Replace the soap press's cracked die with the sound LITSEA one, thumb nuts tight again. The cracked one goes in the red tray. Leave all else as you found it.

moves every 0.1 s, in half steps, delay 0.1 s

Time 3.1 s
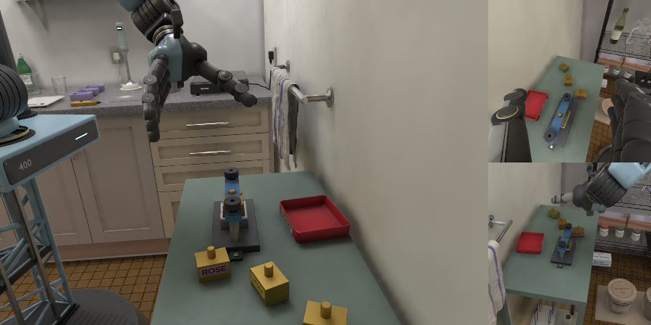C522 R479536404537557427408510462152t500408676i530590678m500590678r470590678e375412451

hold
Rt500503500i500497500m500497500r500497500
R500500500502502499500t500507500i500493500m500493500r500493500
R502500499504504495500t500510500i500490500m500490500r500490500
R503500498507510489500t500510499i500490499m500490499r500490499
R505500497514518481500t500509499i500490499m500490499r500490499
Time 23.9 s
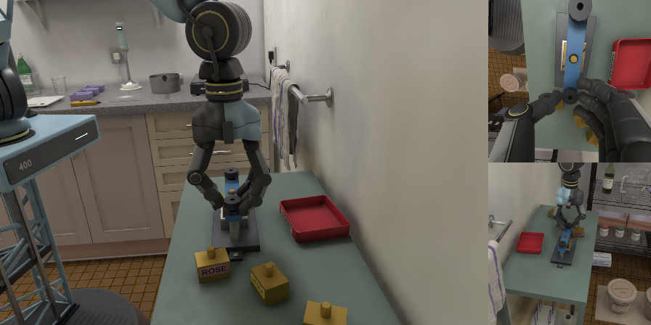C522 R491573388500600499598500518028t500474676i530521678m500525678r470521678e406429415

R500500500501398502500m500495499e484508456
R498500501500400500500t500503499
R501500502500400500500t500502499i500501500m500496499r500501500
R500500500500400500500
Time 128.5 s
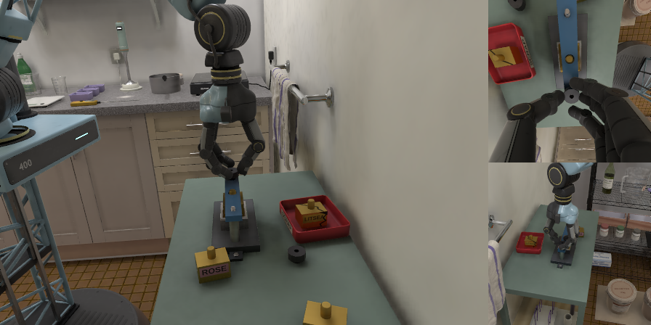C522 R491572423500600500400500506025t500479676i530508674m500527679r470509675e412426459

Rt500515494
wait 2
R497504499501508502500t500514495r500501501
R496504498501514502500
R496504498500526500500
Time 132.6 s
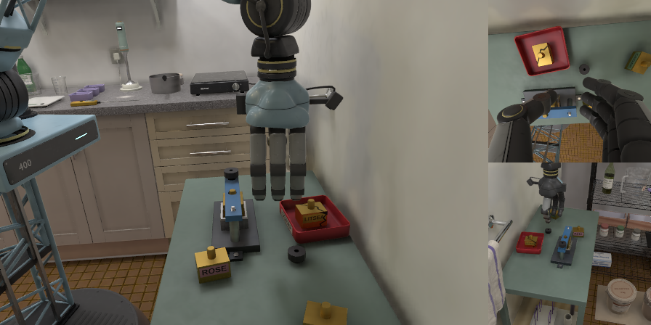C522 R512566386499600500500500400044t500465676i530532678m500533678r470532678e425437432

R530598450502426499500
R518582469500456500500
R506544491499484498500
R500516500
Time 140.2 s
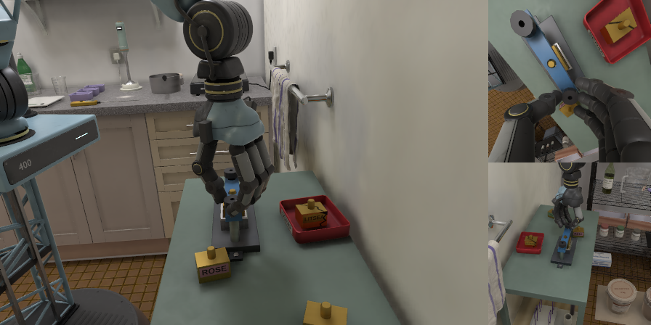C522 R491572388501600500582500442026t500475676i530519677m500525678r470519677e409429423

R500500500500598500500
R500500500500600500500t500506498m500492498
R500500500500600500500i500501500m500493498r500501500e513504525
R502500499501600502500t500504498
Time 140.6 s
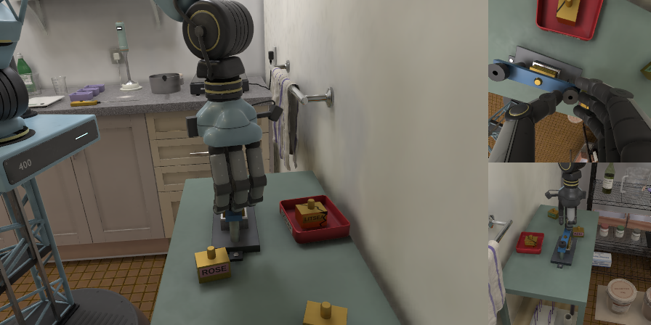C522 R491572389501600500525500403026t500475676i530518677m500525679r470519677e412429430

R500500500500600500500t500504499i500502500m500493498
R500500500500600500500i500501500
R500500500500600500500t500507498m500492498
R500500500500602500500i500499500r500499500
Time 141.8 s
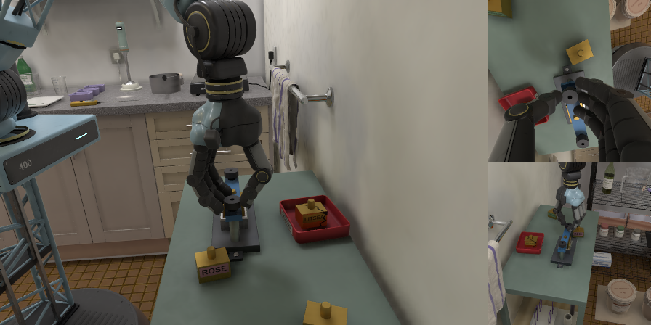C522 R491572388501600500405500532027t500475676i530519677m500525678r470520677e423434451

R500500500500554500500t500508498i500499500r500499500e522520538
R500500500500526500500t500509498m500492498
hold
Rt500508498
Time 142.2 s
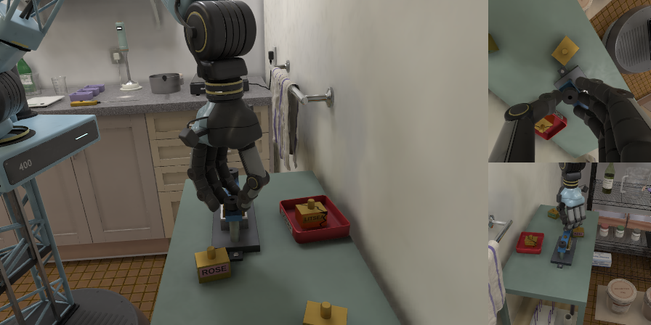C522 R491573388500600500422500562026t500475676i530518677m500525678r470519677e427437458

Rt500506498m500493498
R498500501t500505498i500501500r500501500
R498500501500500500500t500503499m500496499
Rt500501500i500501500m500499500r500501500e506506510
R498502501t500501500m500501500
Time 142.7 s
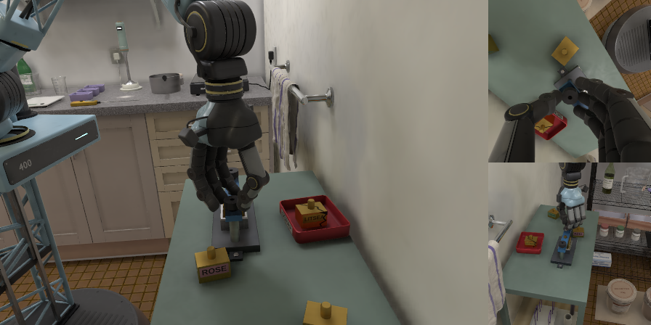C522 R491573388500600500422500562027t500475676i530519677m500525678r470519677e427437458

Rt500499500
R498502501500496500500i500501500m500501500r500501500
R498500501500488500500t500499500i500502500m500502500r500502500
R500498500500468500500t500496500i500505500m500505500r500505500
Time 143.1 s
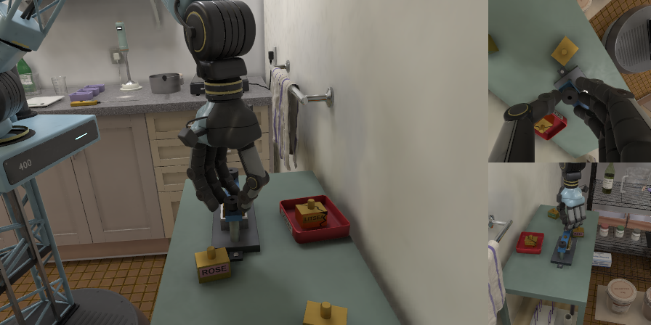C522 R491573388500600500421500562029t500473676i530519677m500526679r470520677e428438460

R500498500500436500500t500493500i500510501m500507500r500509501
R500498500500408500500t500493499m500504500r500508501
R500498500500398500500t500496500i500507501m500501500r500506501
R500498500500398500500t500499499
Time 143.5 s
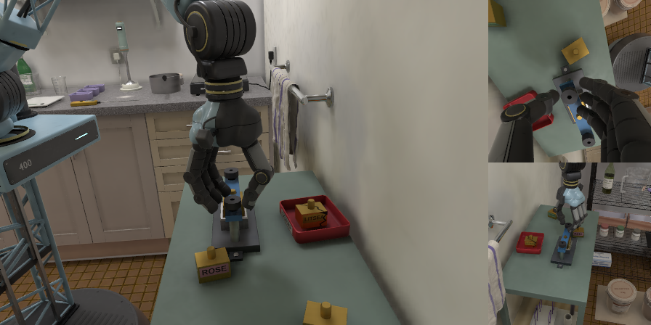C522 R491572389500600500403500526041t500468676i530527678m500532679r470527678e425435455

R500500500500398500500t500501500
R500500500500398500500r500501500
R500500500500398500500
R500498500500398500500
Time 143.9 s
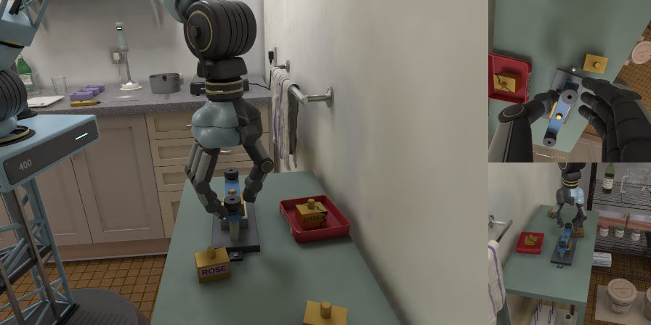C522 R491572389500600500410500456041t500467676i530530678m500531679r470530678e421432447

R500500500502398499500
R499498498502398499500
R499500498500398500500
R500500500500398500500
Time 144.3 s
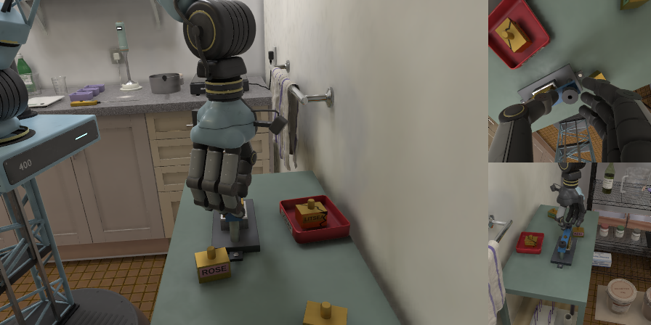C522 R491572388500600500461500408040t500467676i530530678m500531679r470530678e417430440

R500500500500398500500
R499498498500398500500
R498498501500398500500
R498500501500398500500
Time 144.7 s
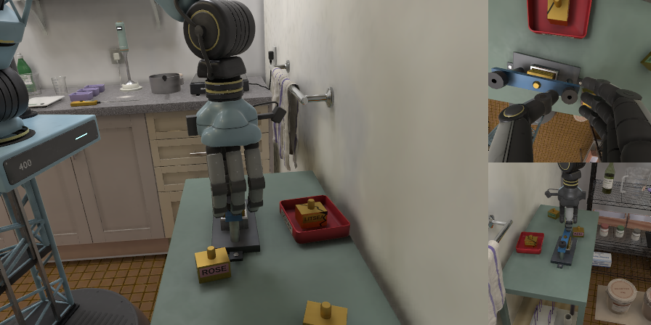C522 R491572388500600500532499405040t500467676i530530678m500531679r470530678e414429433

R500500500501398502500
R500500500503398501500
R500500500502398499500
R499500498500398500500
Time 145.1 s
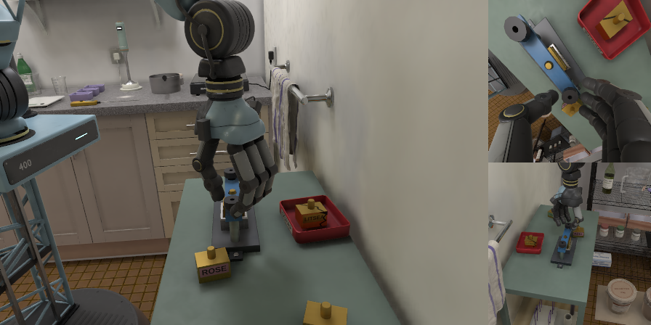C522 R491572389500600500586500450040t500467676i530530678m500531679r470530678e411429426

R500500500500398500500
R500500500500398500500
R500500500500398500500
R500500500500398500500
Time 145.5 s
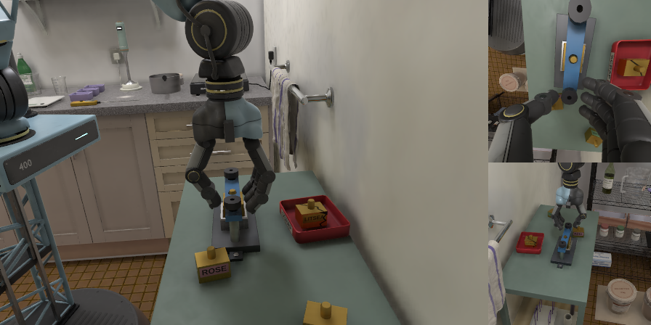C522 R491572388500600500596500528040t500467676i530530678m500531679r470530678e407429418

R500500500501398502500
R499500498500398500500
R499498498502398499500
R500500500502398499500
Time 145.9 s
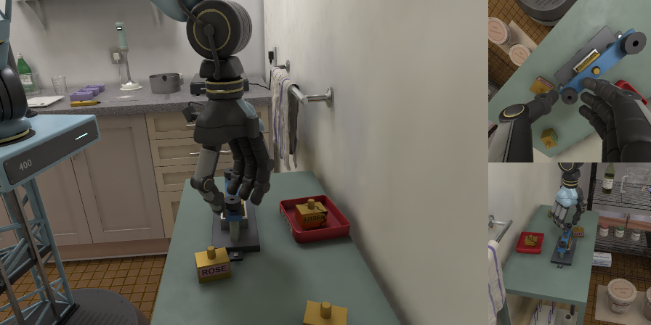C522 R491572388500600500562500579040t500467676i530530678m500531679r470530678e405429413

R500500500500398500500
R500500500500398500500
R501500502500398500500
R500500500500398500500
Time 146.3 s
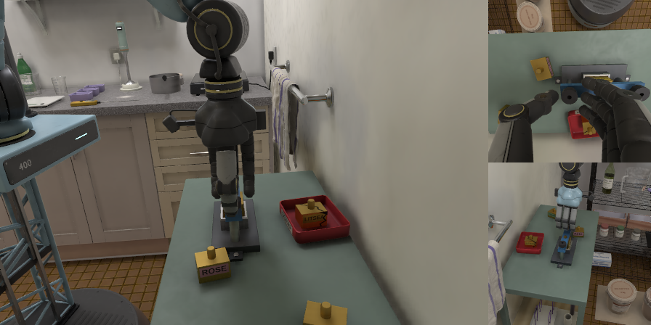C522 R491572388500600500485500599040t500467676i530530678m500531679r470530678e401432403

R500500500500398500500
R500500500500398500500
R500502500500398500500
R500500500500398500500
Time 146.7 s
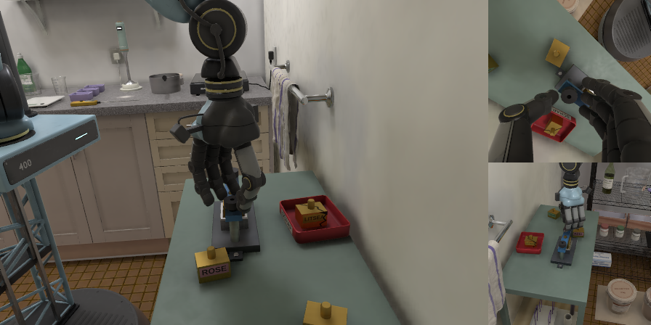C522 R491572388500600499430500571040t500467676i530530678m500531679r470530678e399433397

R498500501500408500500
R500502500500436500500e485524450
R500504500500466500500
R499504498502486499500
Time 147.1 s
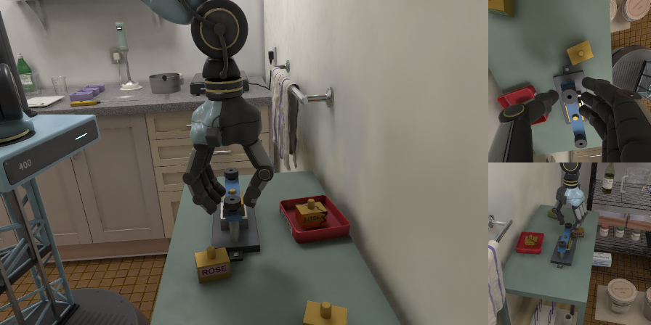C522 R491572388500600499401500515040t500467676i530530678m500531679r470530678e396438386

hold
R500500500
hold
Rt500501500i500498500m500498500r500499500e500504493
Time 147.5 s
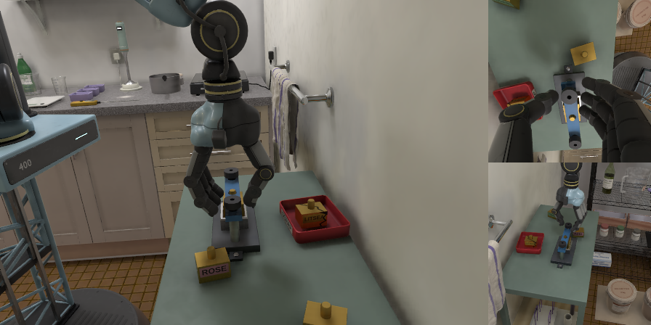C522 R491573388501600500401501511040t500467676i530530678m500531679r470530678e395438385

Rt500505500i500495500m500494500r500495500
R500500500i500495500e498510485
R501500502500502500500t500505500i500494500m500494500r500495500e497512483
Rt500501500i500499500m500498500r500499500e497514481
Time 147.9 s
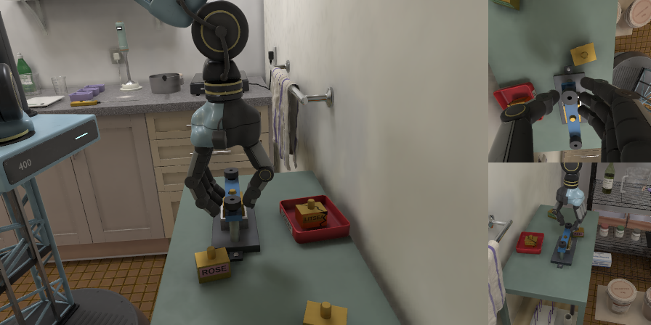C522 R491573388501600500401501512033t500470676i530527678m500527679r470527678e395439384

R502500499t500506498i500497499m500496498r500497499
R503500501500502500500t500512496i500495498m500493497r500494498
R500500500500510500500t500515495i500493498m500491497r500493498
R500498500500522500500i500494498m500490497r500494498
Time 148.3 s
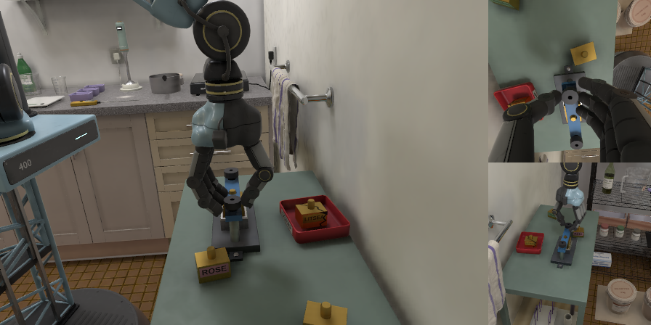C522 R491573388501600500401501513027t500475675i530523677m500525678r470523677e394441382

R498498501500552500500t500512496i500495499m500488497r500496499
R497498499500582500500t500511497
R497498499500600500500t500509497i500499500m500489497
R497500499500606500500t500508498i500501501m500491498r500501501
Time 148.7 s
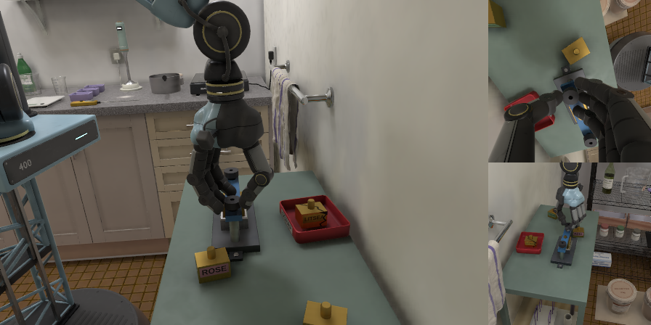C522 R492573388500600500410500544026t500476675i530516676m500526678r470517676e396438386

R498500501501608502500t500506498i500503501m500492498r500502501e515482543
R498500501500608500500t500505498m500493498r500503501
R498500501498606501500t500504499i500503501
R497498502498604501500t500503499m500494499r500502501
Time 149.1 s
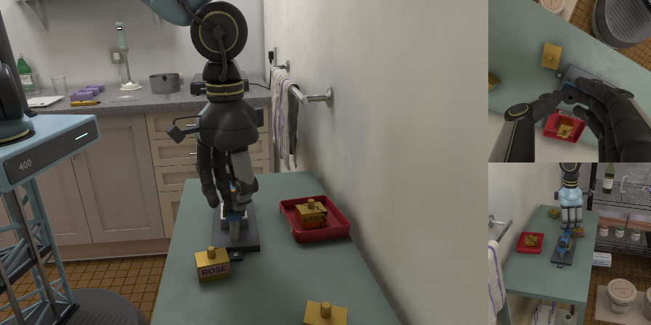C522 R491573388500600500464500593026t500476675i530518677m500526678r470519676e399434395

R498500501500602500500t500504499m500493499
R498500501500600500500
R498500501500600500500t500505499m500493498
R499500503500600500500
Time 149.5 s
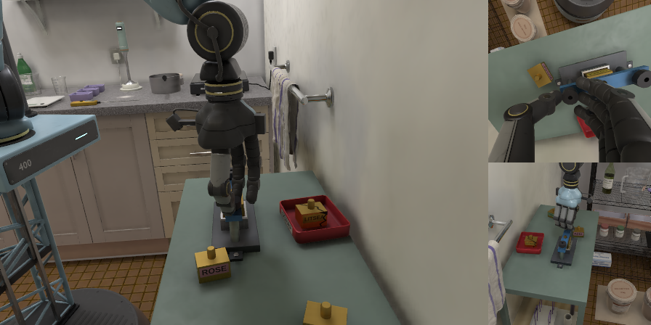C522 R491573388500600500534500594027t500475675i530520677m500525679r470521677e402432404

R498500501500600500500
R498500501500600500500t500505499
R499500503500600500500t500504499m500494499
R499500503500600500500m500495499
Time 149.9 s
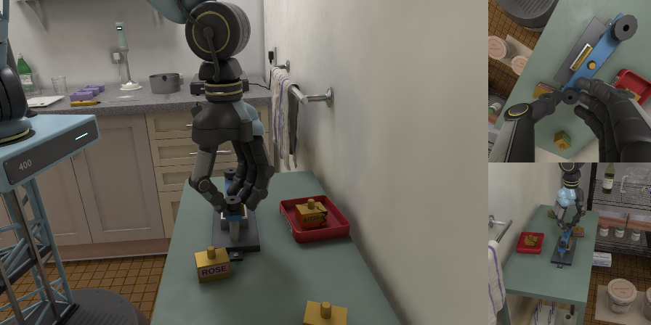C522 R491573388500600500587500550027t500475676i530520677m500525679r470521677e405430412

R499500503500600500500t500503499i500501500r500501500
R501500502500600500500e514498529
R501500502500602500500t500502499
R501502502501602502500
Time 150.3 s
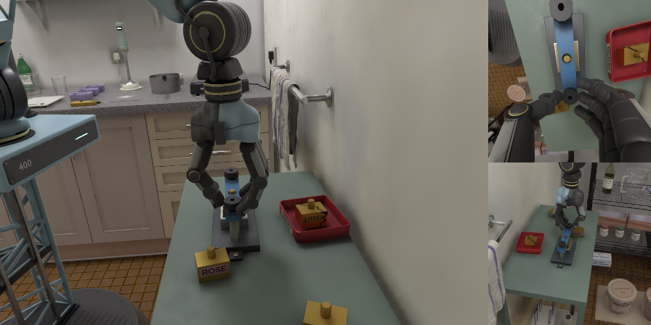C522 R491573388501600500598499482027t500475676i530520677m500525679r470521677e408429419

R501500502500600500500t500504499m500494498
R501500502498600501500t500505499i500499500r500499500
R501500502498600501500t500506498m500493498
R501502502500600500500
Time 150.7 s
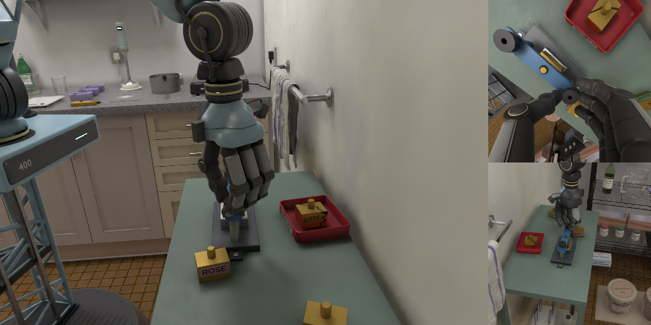C522 R491573388500600500563500422027t500475676i530520677m500525679r470521677e411429425

R500500500500600500500t500505499
R500500500500600500500t500504499m500494498
R503502501500600500500t500503499
R500500500500600500500i500501500
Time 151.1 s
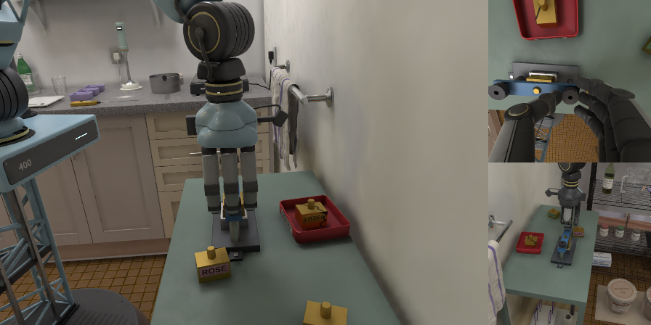C522 R491573389500600500497500400027t500475676i530520677m500525679r470521677e414429432

R500500500498600501500m500494499r500501500
R500502500498600501500t500503499e516506530
R502502499500602500500t500504499m500493498
R501500497500602500500i500499500r500499500
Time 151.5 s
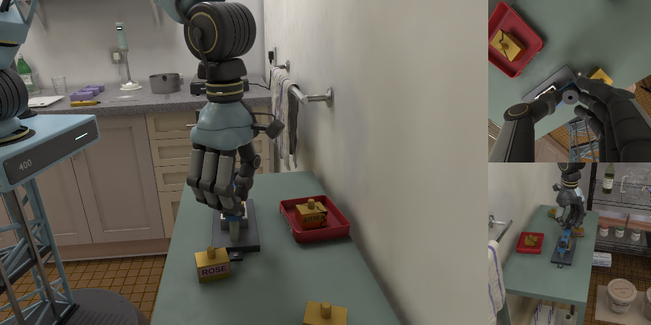C522 R491573389500600500433500425027t500475675i530520677m500526679r470521677e417430439

R500500500500600500500t500505499
R500500500500602500500
R499502498500594500500
R500502500499570503500e521514537
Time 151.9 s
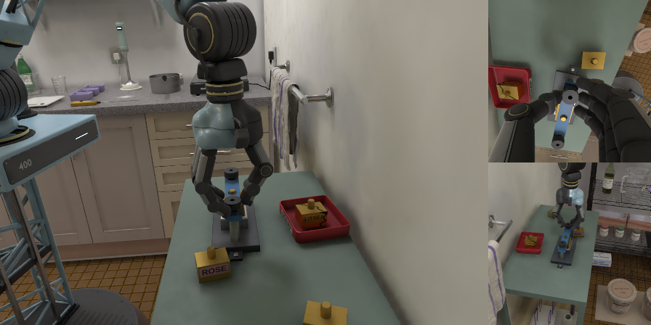C522 R491573388501600500400501496027t500475676i530520677m500525678r470520677e422433447

R500500500498540501500t500503499i500501500m500494499r500501500
R500500500500518500500m500495499
hold
Rt500503499
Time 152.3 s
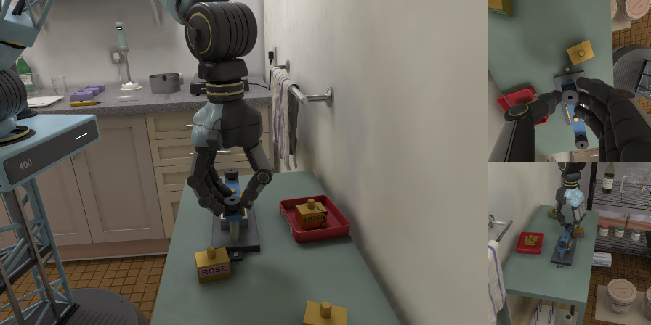C522 R491573388500600500403500522027t500475676i530520677m500525679r470521677e423434450

Rm500494498
Rm500494499
Rt500502500m500498500
Rt500499500m500501500
R498498501500498500500i500501500r500501500
Rt500499500m500501500
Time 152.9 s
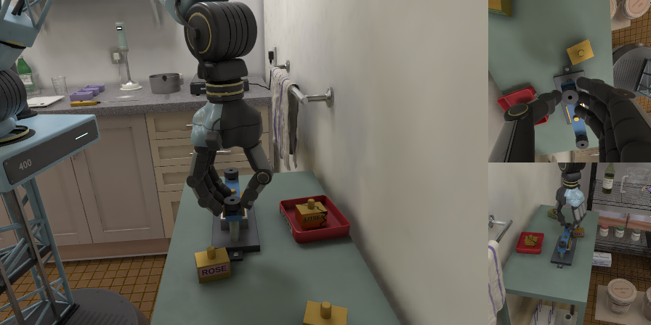C522 R491573388500600500403500522029t500474676i530521677m500526679r470521677e423434450

R498496501500492500500t500499500i500502500m500501500r500502500
R500496500500484500500t500498500i500503500m500502500r500503500
R500496500500458500500t500494499i500507500m500506499r500507500
R500498500500426500500t500494499i500508500m500504499r500507500
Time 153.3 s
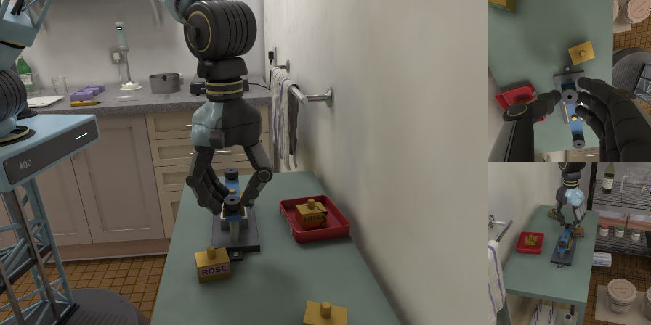C522 R491572389500600500400500508034t500471676i530524677m500528679r470525677e422433449

R499498498500404500500t500496500
R499498498500398500500
R500500500500400500500
R500500500502400499500
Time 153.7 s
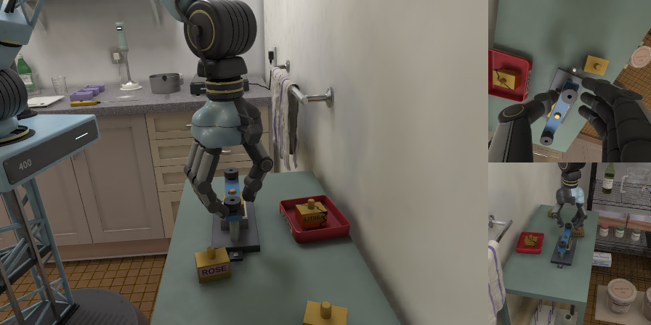C522 R491572388500600500413500451040t500467676i530530677m500531678r470530677e419431444

R500500500502400499500i500501501r500501501
R499498498500400500500
R500500500500400500500
R500500500500400500500
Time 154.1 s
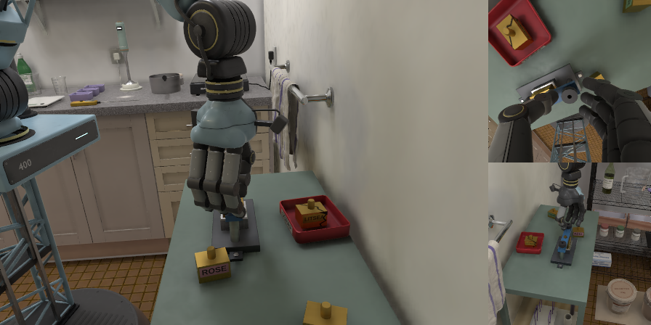C522 R491572388500600500474500403040t500467676i530531678m500531678r470531678e415429435

R500500500502400499500
R498498501502400499500
R498498501500400500500
R500500500500398500500
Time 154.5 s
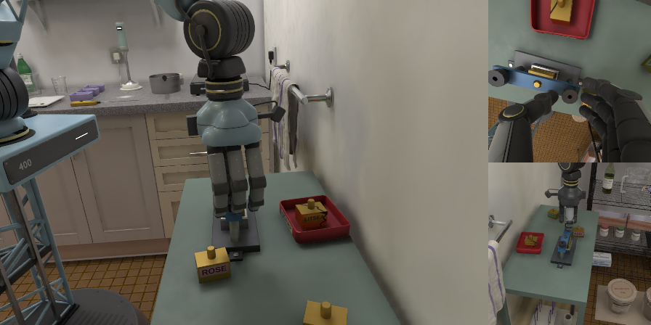C522 R491572388500600500543500410040t500467676i530531678m500531678r470531678e412429429

R500500500500398500500
R500500500501400502500
R499500498500400500500
R500500500502400499500
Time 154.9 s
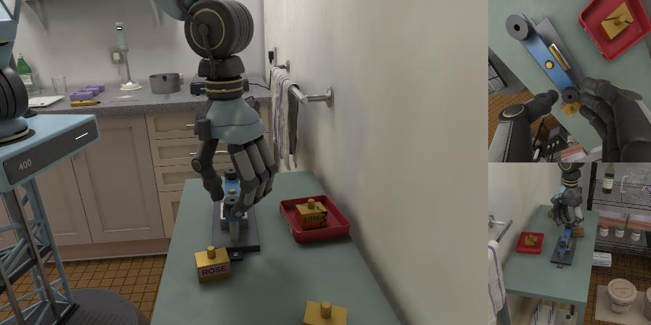C522 R491572388500600499587500451040t500467676i530531678m500531678r470531678e410428424

R500500500502400499500
R500500500501400502500
R500500500500400500500
R500500500500400500500
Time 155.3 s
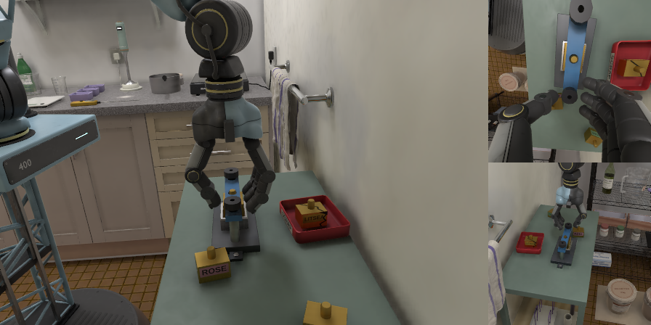C522 R491572388500600500598500520040t500467676i530531678m500531678r470531678e407429417

R499498498500400500500
R500500500500400500500
R500500500500400500500
R499500498500400500500
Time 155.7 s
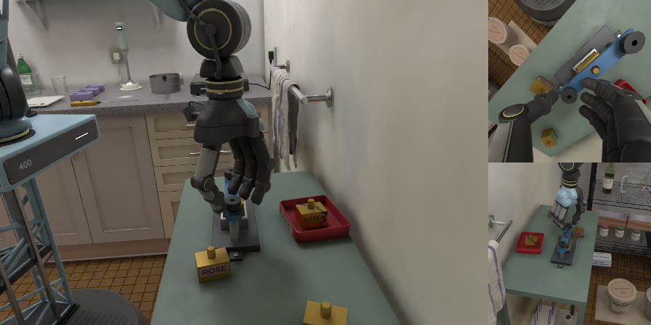C522 R491572388500600500555500584040t500467676i530531678m500531678r470531678e403430409

R500500500500400500500
R500500500500400500500
R500500500500400500500
R500500500501400502500
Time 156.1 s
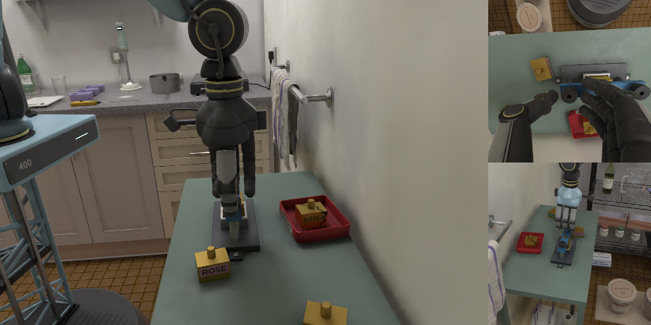C522 R491572388500600499487501599040t500467676i530531678m500531678r470531678e401432401

R500500500501398502500
R500500500502396499500
R499500498502396499500e480520449
R499502498500398500500
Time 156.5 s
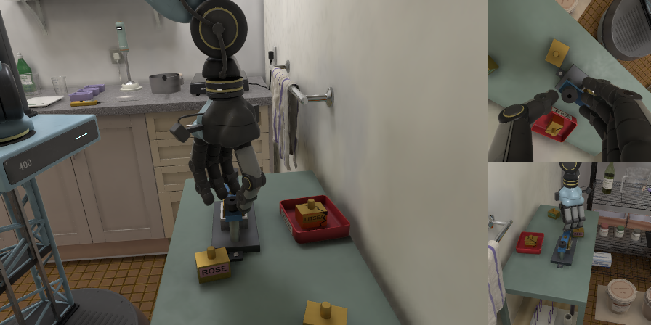C522 R491572388500600500425500566040t500467676i530531678m500531678r470531678e397435392

R502502499500404500500
R499502503500428500500
R500502500500458500500
R500502500500482500500
